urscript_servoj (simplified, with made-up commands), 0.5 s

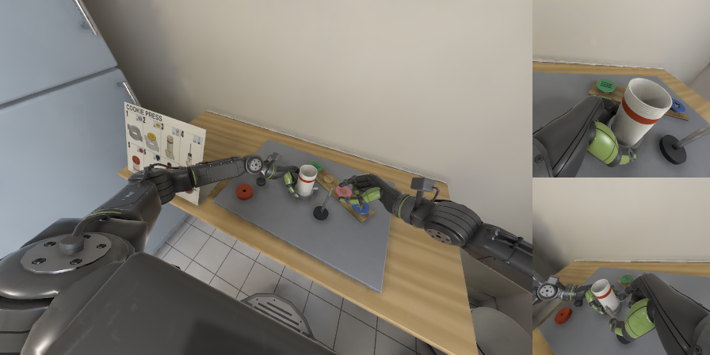R joints 67 58 -84 118 54 -24 88, 463 -57 168, -7 81 -59, 100 9 0, 23, tips 15 21 124, 15 73 126, 6 44 74, -10 40 66, -21 39 60. L joints 49 41 -69 83 99 -29 22, 530 65 37, -21 -75 -63, -97 22 7, 67, tips 16 -8 125, 24 -88 125, 7 -92 125, -10 -43 56, -22 -41 51. Torso joints 461. Base. Camera 95 30 586, 60 25 -76, 39 -92 0
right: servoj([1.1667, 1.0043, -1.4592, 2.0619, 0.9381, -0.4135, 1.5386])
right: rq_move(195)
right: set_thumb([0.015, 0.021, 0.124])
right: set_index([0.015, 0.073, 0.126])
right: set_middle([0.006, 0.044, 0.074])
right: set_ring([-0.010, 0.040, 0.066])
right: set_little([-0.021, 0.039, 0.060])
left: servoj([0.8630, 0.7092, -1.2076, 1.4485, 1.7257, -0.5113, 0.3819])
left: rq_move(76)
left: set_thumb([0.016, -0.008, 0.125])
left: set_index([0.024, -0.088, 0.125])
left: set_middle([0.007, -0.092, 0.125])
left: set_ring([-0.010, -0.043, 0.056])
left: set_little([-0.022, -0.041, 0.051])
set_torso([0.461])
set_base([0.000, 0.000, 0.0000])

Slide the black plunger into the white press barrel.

right: servoj([1.1505, 0.9871, -1.4471, 2.0596, 0.9102, -0.4250, 1.5580])
right: rq_move(197)
right: set_thumb([0.015, 0.023, 0.124])
right: set_index([0.015, 0.070, 0.126])
right: set_little([-0.021, 0.039, 0.059])
left: servoj([0.8663, 0.7081, -1.2104, 1.4455, 1.7253, -0.5177, 0.3895])
left: rq_move(115)
left: set_thumb([0.021, -0.048, 0.115])
left: set_index([0.022, -0.064, 0.122])
left: set_middle([0.006, -0.071, 0.122])
left: set_ring([-0.010, -0.043, 0.055])
left: set_little([-0.021, -0.041, 0.051])
set_base([0.000, 0.000, 0.0002])
